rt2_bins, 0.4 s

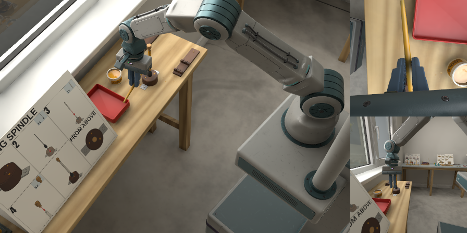R 607 219 101, -4 14 -99, 94 35 1, 9. Base. Camera -137 807 1276, 38 -41 -83, -74 -68 -1

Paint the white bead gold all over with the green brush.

0 128 128 122 128 128 128 255 128 128 128
